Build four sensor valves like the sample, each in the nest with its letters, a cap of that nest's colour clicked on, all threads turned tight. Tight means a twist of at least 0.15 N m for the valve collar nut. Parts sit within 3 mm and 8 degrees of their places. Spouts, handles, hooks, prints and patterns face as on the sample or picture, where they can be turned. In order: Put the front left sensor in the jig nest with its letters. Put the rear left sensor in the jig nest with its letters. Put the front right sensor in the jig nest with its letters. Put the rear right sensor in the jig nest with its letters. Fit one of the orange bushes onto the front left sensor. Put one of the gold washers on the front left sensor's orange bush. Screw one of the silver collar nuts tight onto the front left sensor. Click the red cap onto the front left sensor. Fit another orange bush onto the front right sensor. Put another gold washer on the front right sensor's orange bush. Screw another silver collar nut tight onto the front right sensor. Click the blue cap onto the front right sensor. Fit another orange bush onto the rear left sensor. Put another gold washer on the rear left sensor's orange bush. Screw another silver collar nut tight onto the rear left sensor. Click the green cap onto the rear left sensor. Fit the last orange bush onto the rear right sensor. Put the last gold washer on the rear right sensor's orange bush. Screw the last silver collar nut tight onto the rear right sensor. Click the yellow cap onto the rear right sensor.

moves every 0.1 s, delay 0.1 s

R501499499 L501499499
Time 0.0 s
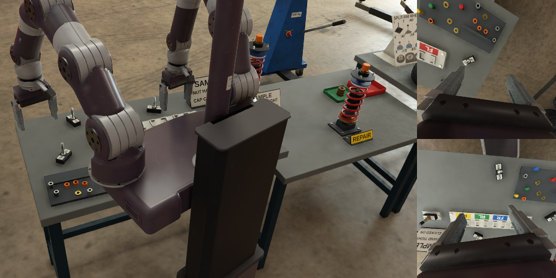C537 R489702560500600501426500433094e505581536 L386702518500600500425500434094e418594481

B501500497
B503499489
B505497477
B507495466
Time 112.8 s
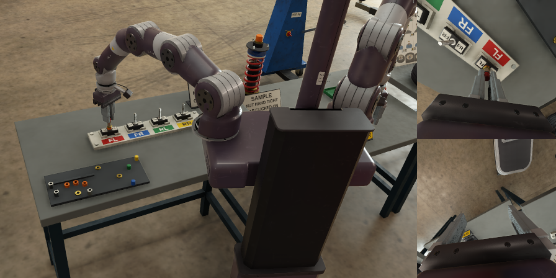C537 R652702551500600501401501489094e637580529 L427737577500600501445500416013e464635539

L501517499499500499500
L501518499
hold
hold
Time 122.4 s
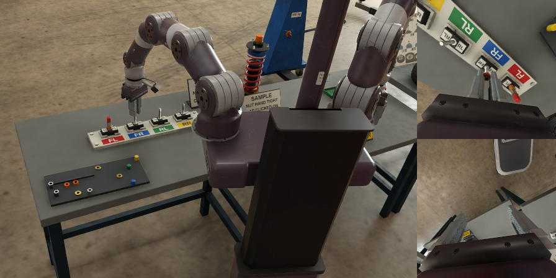C537 R652702551501600501401501489094e637580529 L450736589500600501445500416015e477629547

L500512499
L500515499
L500516499
L500516499
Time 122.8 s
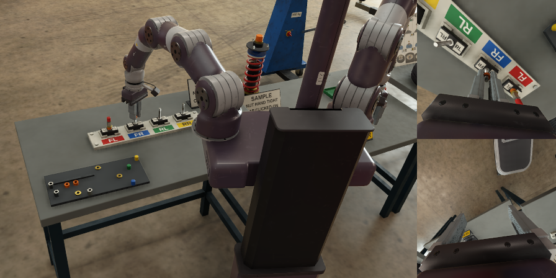C537 R652702551501600501401501489094e637580529 L450741589500600501445500416015e476633547

L500516499
L500513499
L500510499
hold
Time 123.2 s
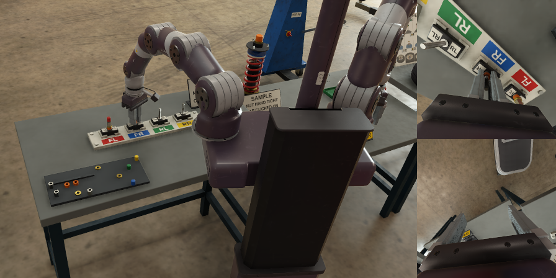C537 R652702551501600501401501489094e637580529 L450746589500600501445500416015e476638548

L501504499
hold
hold
L501502499
L501501499
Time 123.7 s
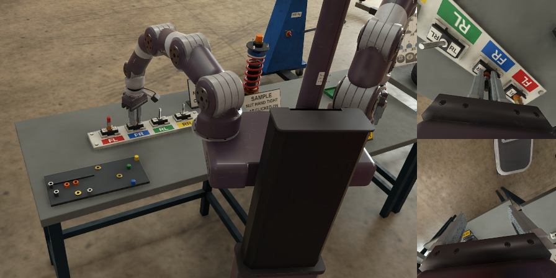C537 R652702551501600501401501489094e637580529 L450746589499600501445500416015e476639548

L501500499
L500500498500500500512
hold
hold
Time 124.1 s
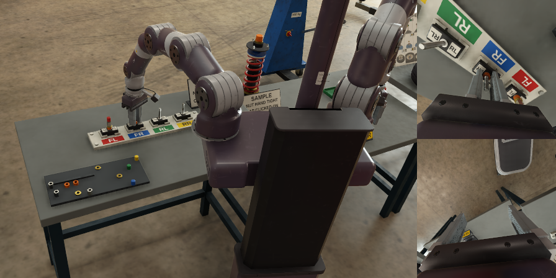C537 R652702551501600500401501489094e637580529 L450747589499600501445500416027e476638548

L501499499
L501498499
L501492499
L500483499
L500470497
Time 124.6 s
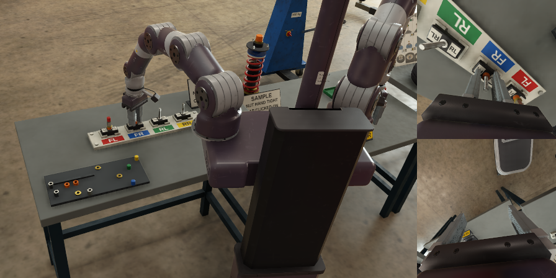C537 R652702551501600501401501489094e637580529 L450746589499600501445500416027e476637548

L500463492
L500470481
L500484468
L499498457
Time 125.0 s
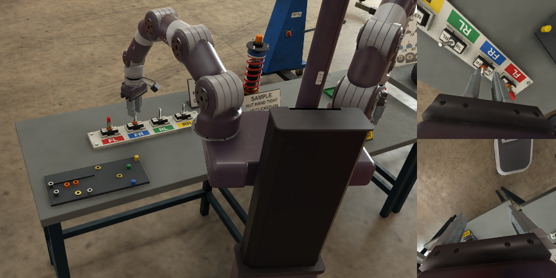C537 R652702551501600500401501489094e637580529 L450733585499600501445500416027e477624545

L498508451
L498512448
L499512448
L499512449
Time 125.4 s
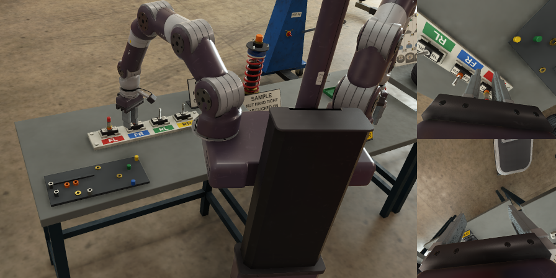C537 R652702551501600500401501489094e637580529 L449735565499600501445501416027e472618537

L499512449
L499512448
L499512449
L499512450
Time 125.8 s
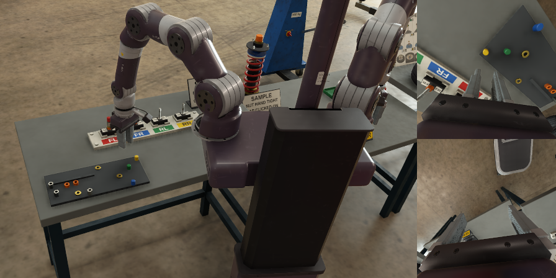C537 R652702551501600500401501489094e637580529 L447741543500600501445501416027e466618527

L499512452
L500510460
L500508469
L500507482
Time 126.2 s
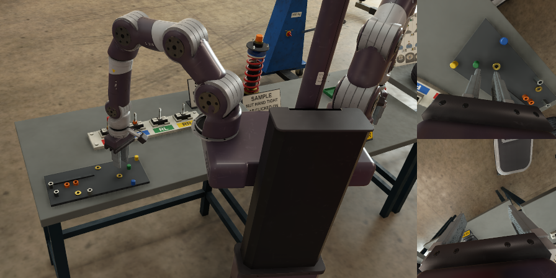C537 R652702551501600501401501489094e637580529 L446746524499600501445500416027e459620516

L500506492
hold
L500500499
hold
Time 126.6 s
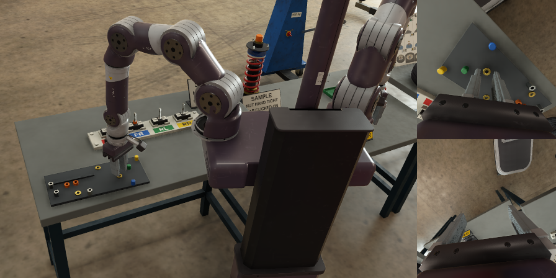C537 R652702551501600501401501489094e637580529 L446748519499600500445500416027e457622513

hold
hold
L501502500
L501506500
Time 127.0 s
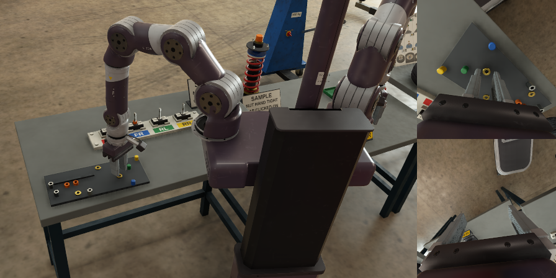C537 R652702551501600501401501489094e637580529 L445748519499600500445500416027e457622513

L500509499
L500510499
L500508499
L501505499
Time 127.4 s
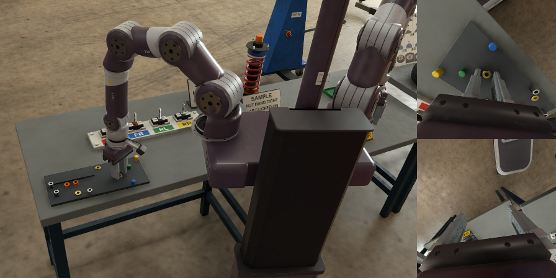C537 R652702551501600501401501489094e637580529 L445753519499600500445500416027e456626513

L501502500
hold
hold
L500499499500500500488
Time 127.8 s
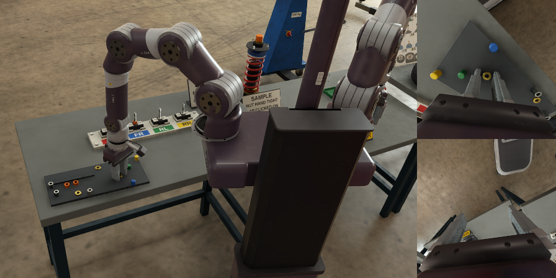C537 R652702551501600501401501489094e637580529 L446754519499600500445500416027e456627513

hold
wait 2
L501498500500500500496
L501492501
L501485505
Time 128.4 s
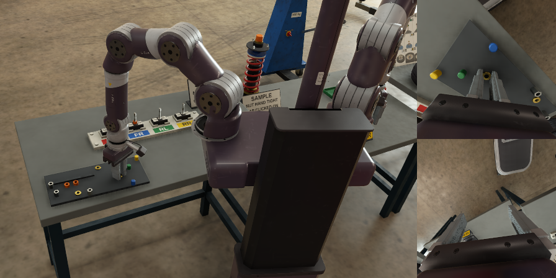C537 R652702551501600501401501489094e637580529 L445753519499600500445500416018e456627513

L501480518
L501479533
L502481544
L503484549
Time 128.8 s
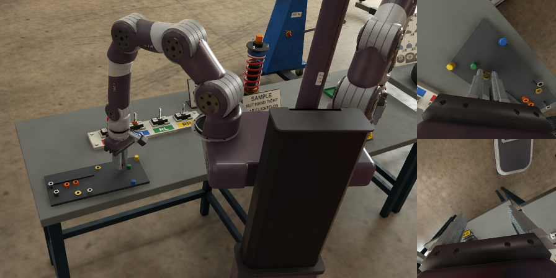C537 R652702551501600501401501489094e637580529 L446746527499600500445500416018e460621518

L502485552
L502486552
L502486552
L502486551
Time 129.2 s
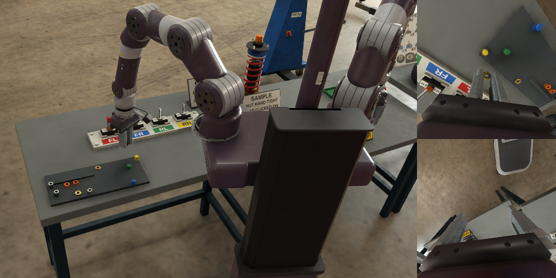C537 R652702551501600500401501489094e637580529 L448740549499600500445499416018e468618530

L502485552
L502485551
L502486549
L502488546
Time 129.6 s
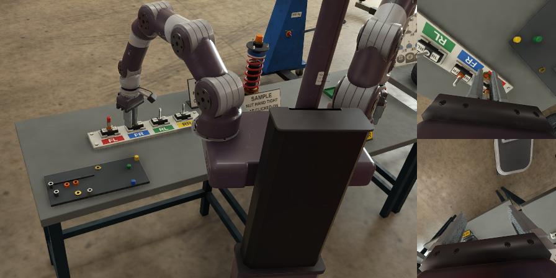C537 R652702551501600501401501489094e637580529 L449734571499600500445499416018e474619539

L502495536
L501502525
L500506513
L500506505
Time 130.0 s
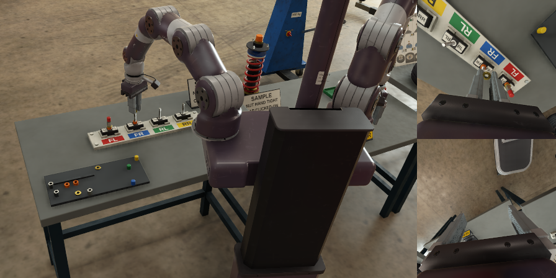C537 R652702551501600501401501489094e637580529 L450732587500600500445500416018e477625546

L500504500
hold
hold
hold
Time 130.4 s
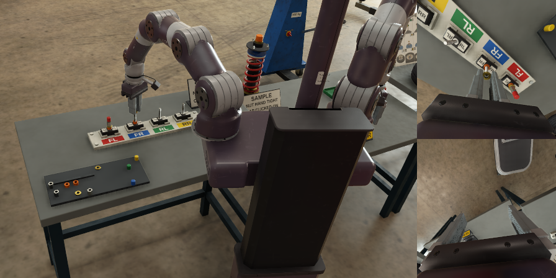C537 R652702551501600501401501489094e637580529 L450734589500600500445500416018e477627547

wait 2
L500500498
L500502498
L500504499
L500506499
